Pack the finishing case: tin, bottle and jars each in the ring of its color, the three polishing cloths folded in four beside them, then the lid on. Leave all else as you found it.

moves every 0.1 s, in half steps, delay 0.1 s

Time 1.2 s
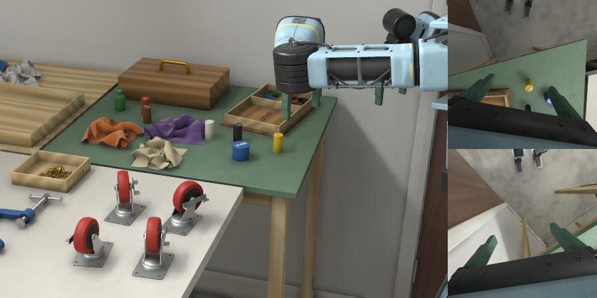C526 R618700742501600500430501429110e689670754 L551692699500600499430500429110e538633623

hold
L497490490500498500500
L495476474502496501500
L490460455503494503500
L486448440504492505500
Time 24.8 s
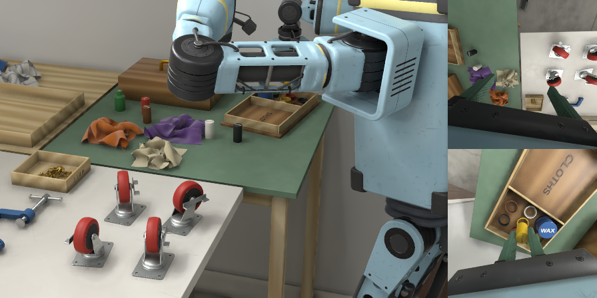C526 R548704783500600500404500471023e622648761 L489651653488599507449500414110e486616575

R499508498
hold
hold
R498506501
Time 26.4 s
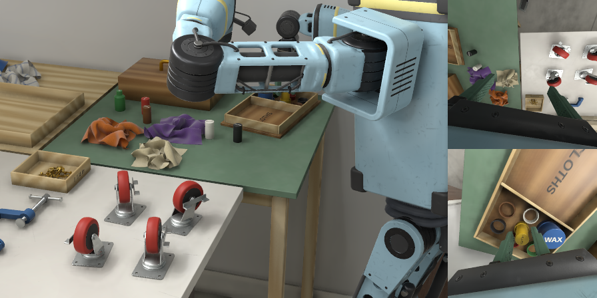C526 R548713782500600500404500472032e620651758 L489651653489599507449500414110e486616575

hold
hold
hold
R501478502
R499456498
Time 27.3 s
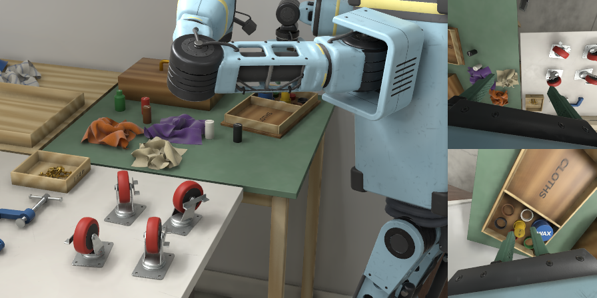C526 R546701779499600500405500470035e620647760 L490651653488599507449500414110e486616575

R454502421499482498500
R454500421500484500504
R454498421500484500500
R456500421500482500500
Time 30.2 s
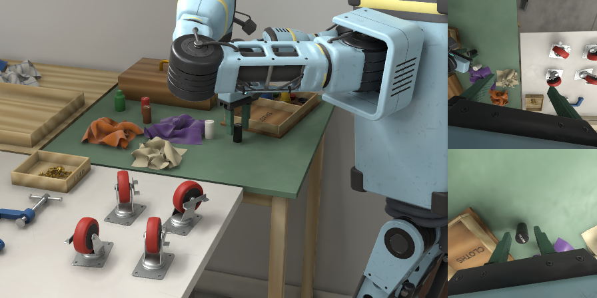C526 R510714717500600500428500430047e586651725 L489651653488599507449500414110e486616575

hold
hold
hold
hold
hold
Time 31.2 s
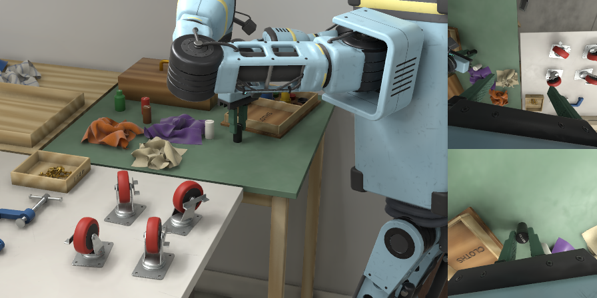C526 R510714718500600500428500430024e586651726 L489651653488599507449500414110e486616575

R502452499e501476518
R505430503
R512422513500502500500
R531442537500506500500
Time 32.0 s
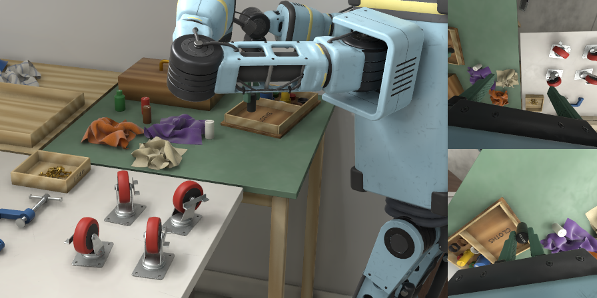C526 R521697732499600500424499435024e595646741 L489651653489599507449500414110e486616575

R557500574499510498500
R559502573499510498500
R560500575500510500500
R560500575500512500500
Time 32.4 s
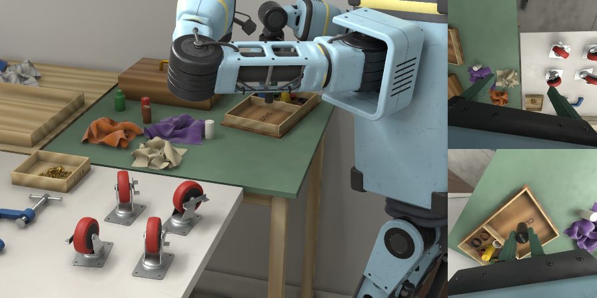C526 R534697748500600500419500441024e609648753 L489651653488599507449500414110e486616575

R559500573500512500500
R557500574500510500500e556492532
R557500574500510500500
R557500574499510498500
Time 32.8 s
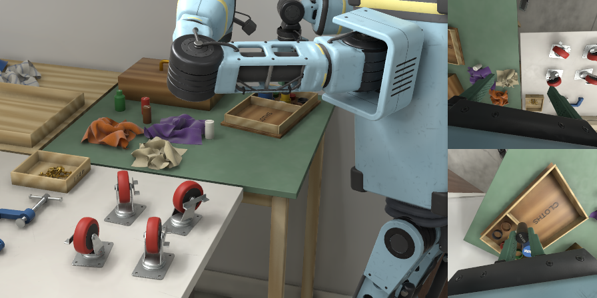C526 R547697764499600500414499448024e623648761 L489651653488599507449500414110e486616575

R557502572500510500500
R550520563502512499500
R541540551502512499500
R522548529500508500500
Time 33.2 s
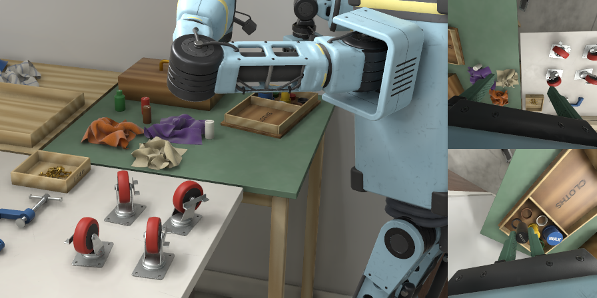C526 R559700779500600500410500456024e634647765 L490651653488599507449500414110e486616575

R505540509500504500500
R500524500
hold
hold
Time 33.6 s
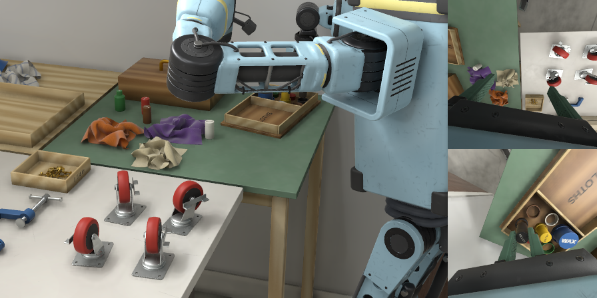C526 R561707782500600500409500459024e636651764 L489651653488599507449500414110e486616575

hold
R500508500
R500514500
R500520500
R500522500
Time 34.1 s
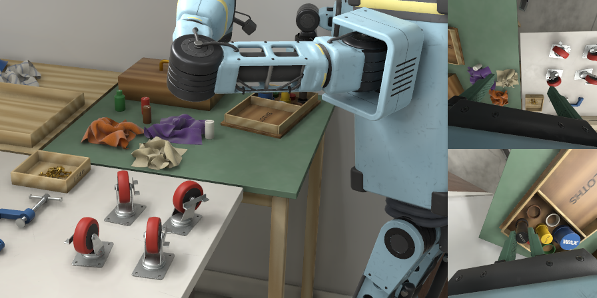C526 R561708782500600500409500458024e636651764 L489651653488599507449500414110e486616575

R500518500
R500512500
R500506500
hold
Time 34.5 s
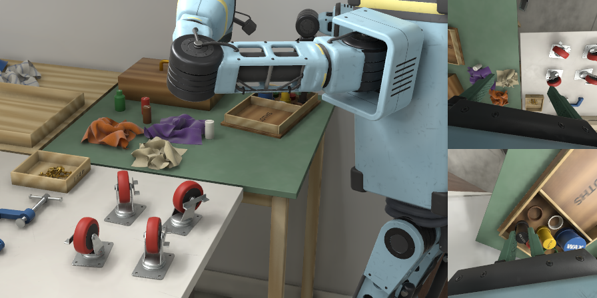C526 R561712782500600500409500458024e636653763 L489651653488599507449500414110e486616575

hold
R500502500500502500514
R500502500500502500509
hold
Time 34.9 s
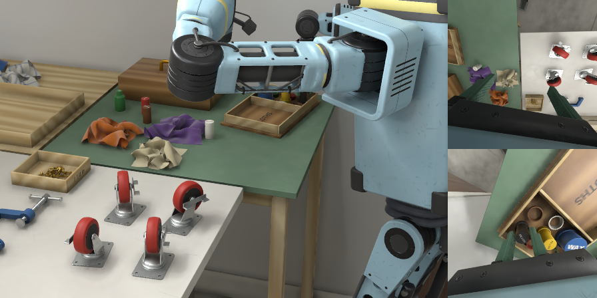C526 R561713782500600500409500459037e635653763 L489651653488599507449500414110e486616575

hold
hold
hold
R500478500e504484507
R498454499500498500500
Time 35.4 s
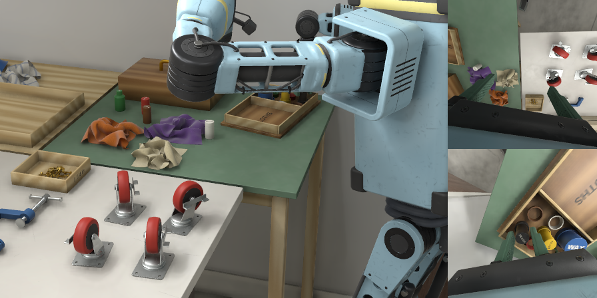C526 R561712781500600500409500459033e635653763 L489651653488599507449500414110e486616575

R484440486501494502500
R466444468503490503505
R446464455505486505500
R433490444508482506500
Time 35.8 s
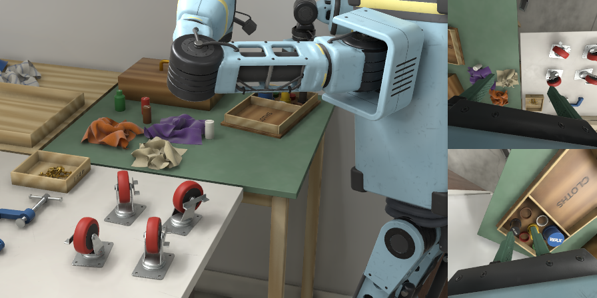C526 R556700777498600502411499454038e634648765 L490651653488599507449500414110e486616575

R427500439508478508500
R427500437506478509500
R427500437508480508500
R427500439508480508503e445496472
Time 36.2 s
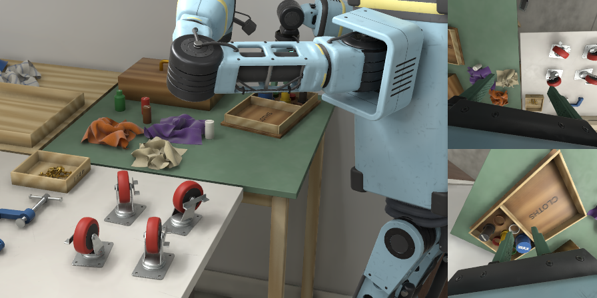C526 R540700763491599507420497440038e623649760 L489651653488599507449500414110e486616575

R427500439508480508500e444492470
R427500437508478508504e443496466
R429502436506478507500e442500464
R427498439506480509500e443496459
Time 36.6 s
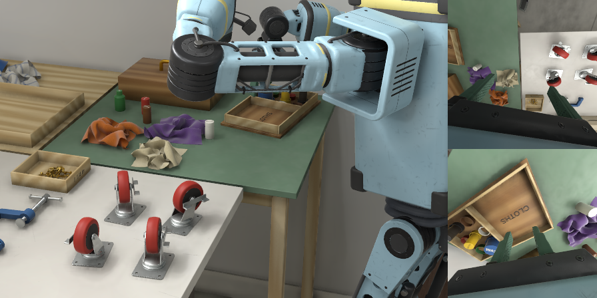C526 R524700749485598511431497428042e610648753 L489651653489599507449500414110e486616575

R427498437508480508500e444494455
R427498437508480508504e443492451
R427502437508480508500
R425498437508478508500
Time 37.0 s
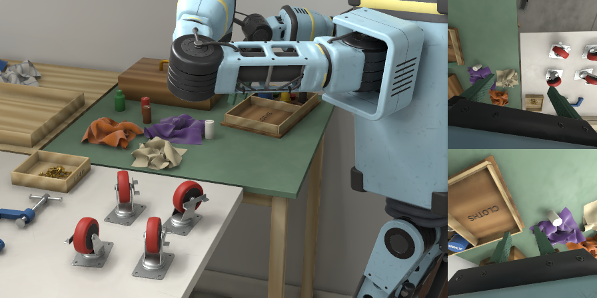C526 R507700736477596514443498418046e597647743 L489651653488599507449500414110e486616575

R429502436506478509500
R435510443506482509500
R457524464505488505500
R484532486503496503504
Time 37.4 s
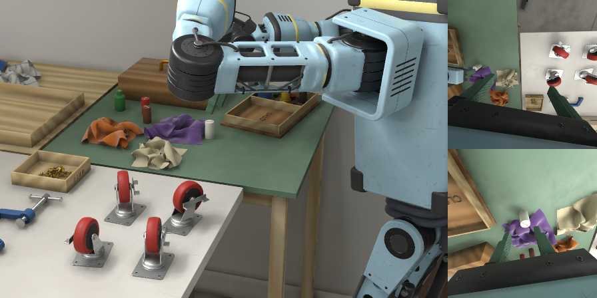C526 R492701723470594515456500410046e586646729 L489651653488599507449500414110e486616575

R498524499501500502500
hold
R500500500
hold
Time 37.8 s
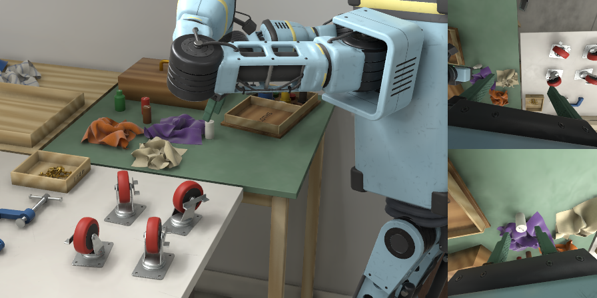C526 R491705722469594515456500410050e584647725 L490651653488599507449500414110e486616575

hold
R500500500500500500503
hold
R500500500500500500494
